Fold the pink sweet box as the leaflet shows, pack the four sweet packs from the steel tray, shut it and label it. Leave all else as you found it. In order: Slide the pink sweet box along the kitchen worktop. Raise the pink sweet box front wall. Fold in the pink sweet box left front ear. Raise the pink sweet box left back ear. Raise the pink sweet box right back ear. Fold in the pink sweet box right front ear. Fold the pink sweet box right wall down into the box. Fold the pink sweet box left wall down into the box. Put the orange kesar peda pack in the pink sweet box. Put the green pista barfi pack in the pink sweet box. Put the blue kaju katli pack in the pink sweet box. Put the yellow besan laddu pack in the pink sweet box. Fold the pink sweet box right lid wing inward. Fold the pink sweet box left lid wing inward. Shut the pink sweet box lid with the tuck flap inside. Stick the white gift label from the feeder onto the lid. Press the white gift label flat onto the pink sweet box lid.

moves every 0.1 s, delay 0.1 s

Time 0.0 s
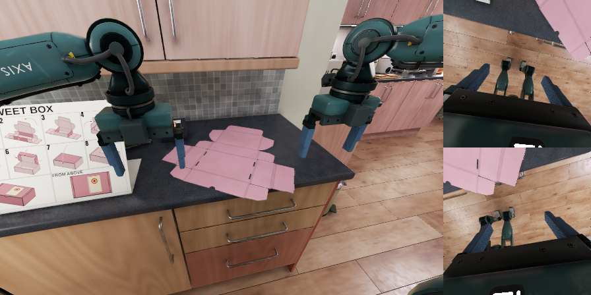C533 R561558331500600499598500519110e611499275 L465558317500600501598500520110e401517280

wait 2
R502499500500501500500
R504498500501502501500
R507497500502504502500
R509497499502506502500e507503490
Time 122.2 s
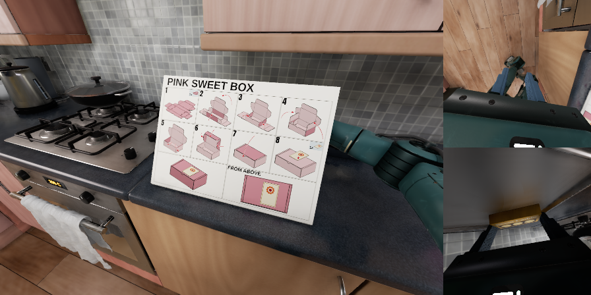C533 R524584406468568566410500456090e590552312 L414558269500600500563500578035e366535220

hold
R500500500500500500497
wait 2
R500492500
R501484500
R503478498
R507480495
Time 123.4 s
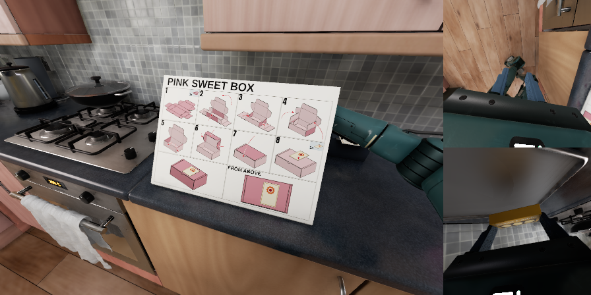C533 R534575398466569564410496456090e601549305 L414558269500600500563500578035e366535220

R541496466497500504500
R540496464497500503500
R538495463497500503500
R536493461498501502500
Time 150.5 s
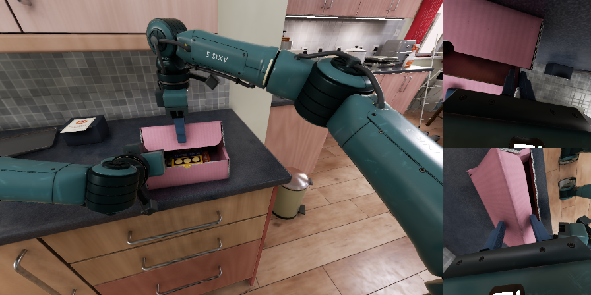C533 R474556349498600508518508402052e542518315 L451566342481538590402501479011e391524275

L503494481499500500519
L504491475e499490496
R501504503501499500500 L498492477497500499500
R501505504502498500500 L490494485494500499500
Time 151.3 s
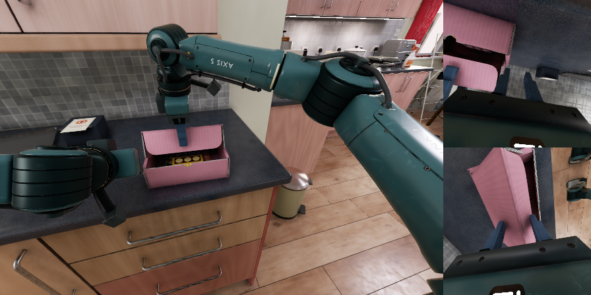C533 R475560348495597525520525405052e548518316 L439561329483559579402499479036e381520260

R502516495517500503500 L470499511490507508500e485500475
R502517496517500503500 L471501518493510512500e491501483
R501514496509500502503 L471502521496511514500e493503487
R501509496496500500500 L470502522496512514500
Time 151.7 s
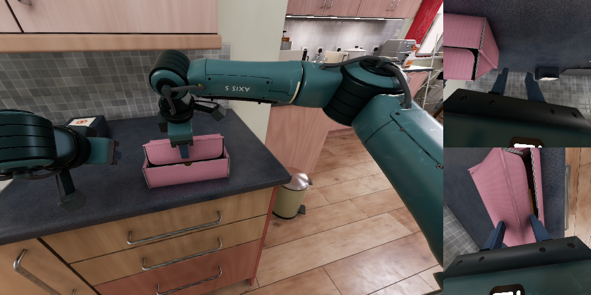C533 R475566346491591541519542411056e555519317 L427561337483563576402481494036e376521251

R501506495487500497512 L471501523496512515500
R502505492482500496500 L471501523496512515500
R502505490481500496517 L471502523497512515500
R502506489481500496500 L471502523497512515500
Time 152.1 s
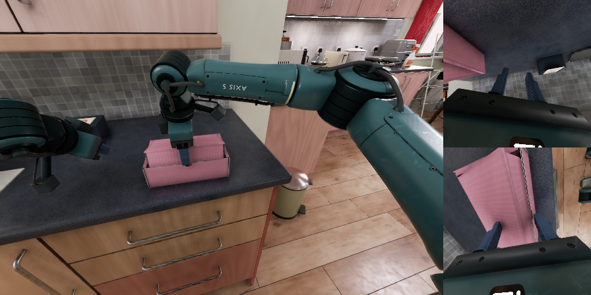C533 R476567343495597522520523405077e552521317 L416561345483564575408463511036e374522249

R502508491482500496500 L471502523496512515500e500498500
R501509494484500497500 L471502522496512515500e501497501
R500509496489500498500 L471500522497512515500e502498503
R500511498 L472501522497512514500
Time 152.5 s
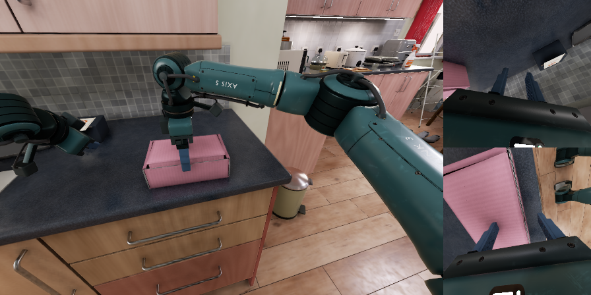C533 R476571341500600502520502402082e548525318 L403562355482564575422445528036e375522249

R500509499498499500500 L472501523496512514500
R500506499 L472502522496512515500
R500501499 L471501522496512515500
R500494499 L471502523496512515500
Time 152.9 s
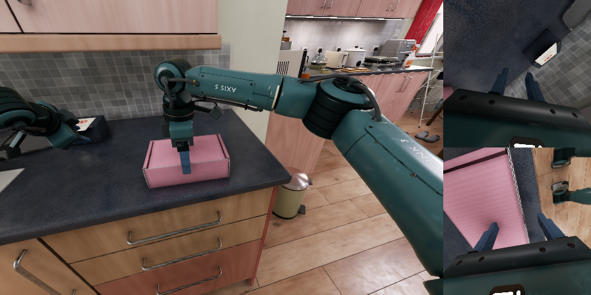C533 R477572341500600501520502402082e548526318 L391562364481565574441432544036e376522253

R500487500498502500460 L471502523497512515500
R501482501499505500460 L471501522497512515500
R504482502500508500460 L471501522496512515500
R506482504500513500460 L472501522496512514500
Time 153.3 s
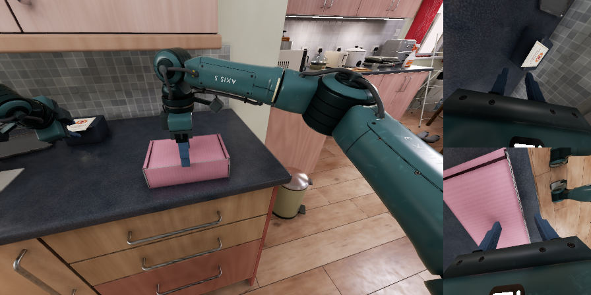C533 R477566341500600500514500401061e548523317 L378563374480565574465425556036e379523259

R507481506499516500460 L477501519497511512500
R507481506499517500460 L483501513498508509500
R506484505500514500460 L491500507499504506500
R505489503500510500466 L496500503
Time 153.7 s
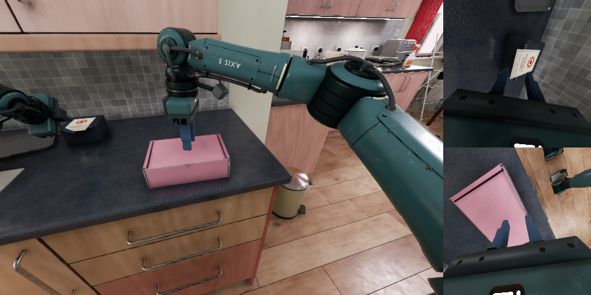C533 R480558344500600500489500401020e549519316 L371563380480564574483424562036e382525264

R503493502500506500500
hold
hold
hold
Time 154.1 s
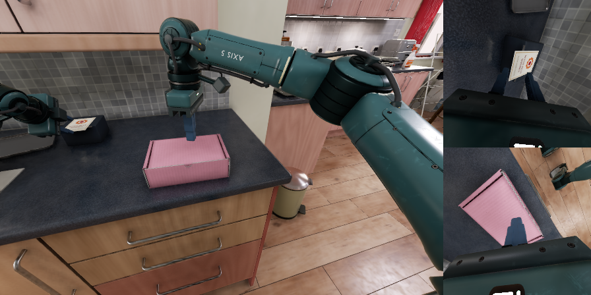C533 R481557344500600500485500401000e549518316 L370563380479564574483423562036e382525264

L498505506
L495511512
L494515515
L495513513500500500464
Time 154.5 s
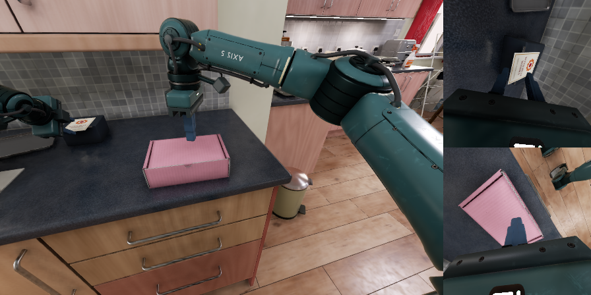C533 R481557344500600500486500401000e549518316 L368568384479565574483424562036e385528268

L497504508
L499494503
L499488500
L499489501
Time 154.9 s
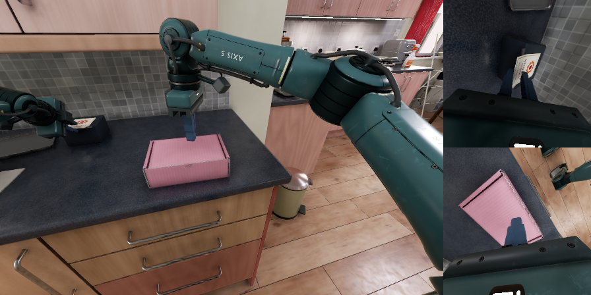C533 R481557344500600500486500401000e549518316 L368566386480564574483423562008e386528271

L499495500
hold
hold
hold
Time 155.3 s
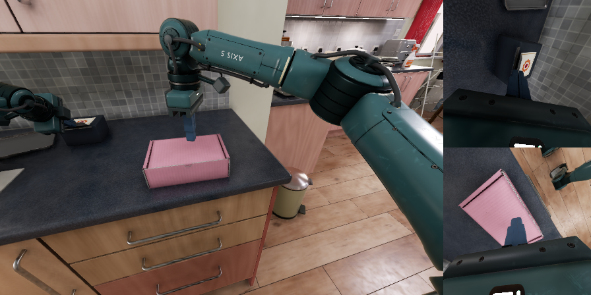C533 R481557344500600500486500401000e549518316 L368564386479564574483423562000e386528270

R501501502500502500500 L499493501503500500500e500493497
R503501506500504501500 L499485502506500501500e498492495
R507502512500508502500 L498475504508499502500
R509503518499511502500 L499473505508499503500
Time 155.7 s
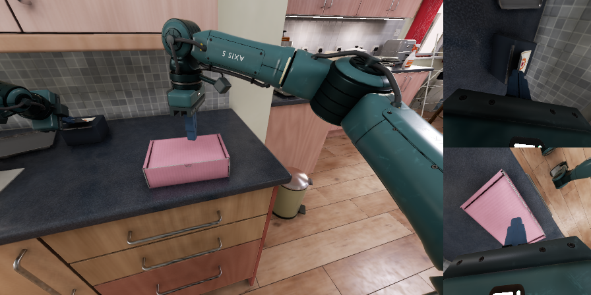C533 R483557347498600500477499403000e550518316 L368557387478557579484418555000e386525269

R511504522499514503500 L499470506509500503500
R512504523499515503500 L502469505509500502500
R512503523500515503500 L510476501507500501500
R512503524500515503500 L520484496504500501500
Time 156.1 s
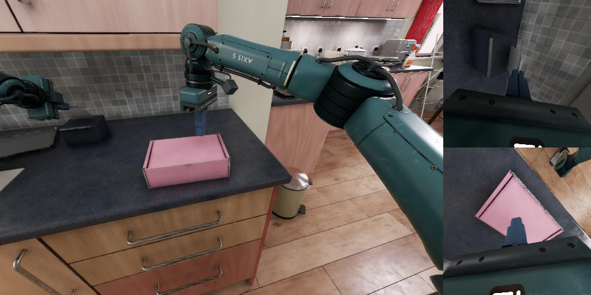C533 R487559356494600499460497409000e552520317 L369547388477548584486412546000e385522267

R512503524500515504500 L534493489501501501500
R512504523499515503500 L545498484
R512504523499515503500 L551500481
R511504523500515503500 L552501480500501500500
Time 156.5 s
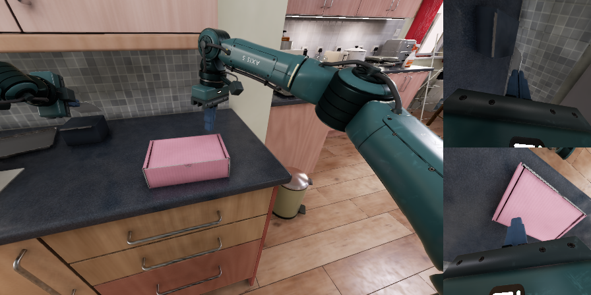C533 R493560367489599500438493422000e553522318 L390545381477547585488412546000e383517262

R511503523500514503500 L553501480e502489496
R510503520500512503500 L553500481499501500500
R507502515500509502500 L553500481
R505502510500506501500 L553502481499501500500
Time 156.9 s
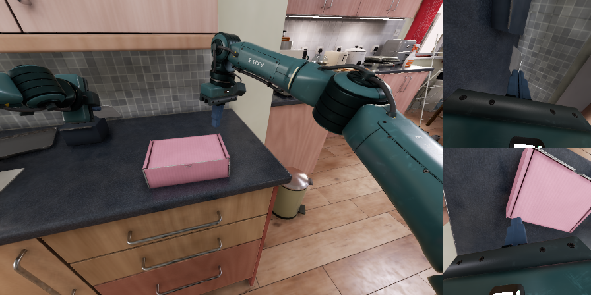C533 R496562375486599502427491433000e552523318 L412546373478548585489412546000e385513262

L554501482
R501500501500501500500 L553502482499501499500e516488512
L554502483e520487514
L554503483e523488516
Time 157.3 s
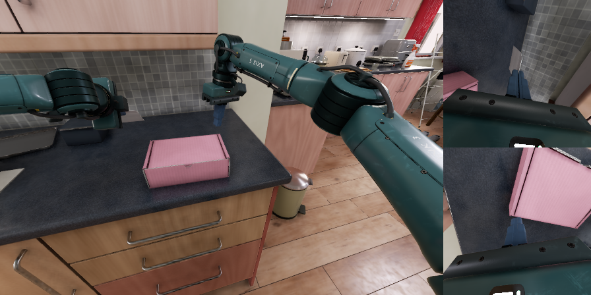C533 R497562375486599502426491434000e552524318 L432546366479548585489413547000e391509267

L554504485499501500500e526490518
L554504485e529490519
L554504486499501500500e532491520
L555505486e535492520
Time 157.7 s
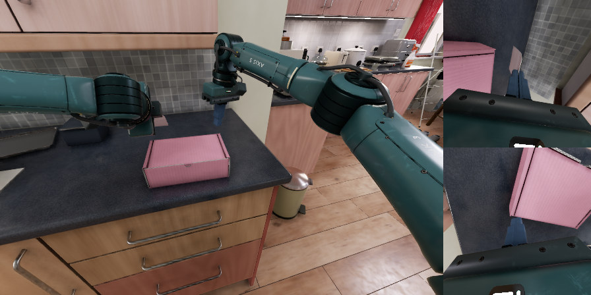C533 R497562375486599502426491434000e552523318 L455548360480549585489413548000e404504275

L554506487500502499500e537494519
L550506488
L539504491499501500500
L526503494
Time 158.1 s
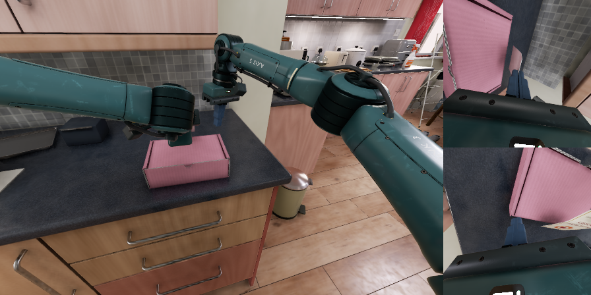C533 R497562375486599502426491434000e552524318 L476550355482550585489413549000e419503282

L512502498
L503501500
L500500500
hold
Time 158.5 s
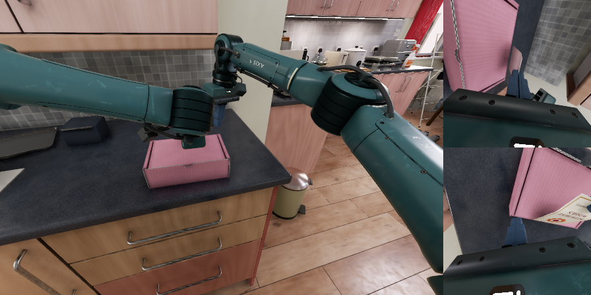C533 R497562375486599502426491434000e552524318 L479551354482550585490414549000e421503283

hold
hold
R492501497 L501506496
R483503493 L502513491
R470506487 L502519488
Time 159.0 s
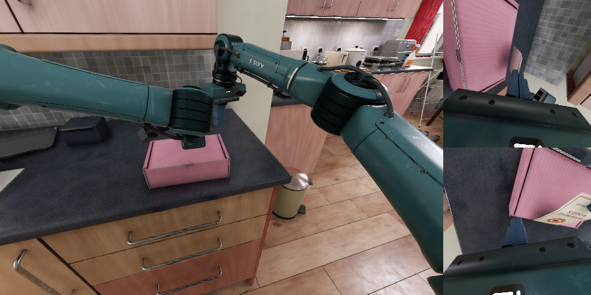C533 R495562375486599502426491434000e550524318 L480552353482550585490414549000e421503284

R461508483 L503522487
R461509482 L503523488
R469509485 L502521491
R483510489 L501518494
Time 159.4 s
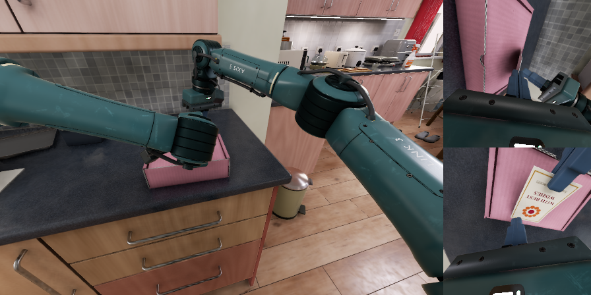C533 R480566368486599502426491434000e542525317 L481561348482550585490413549000e423507286

R494511493 L501515496
R500512497 L501509498
R501513499
R500512500
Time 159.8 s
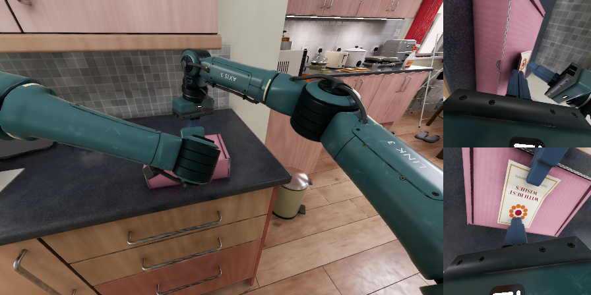C533 R477571365486599502426491434000e544527318 L481566347482550585490413549000e423509287

R500510500
L500501500500501500500
hold
hold
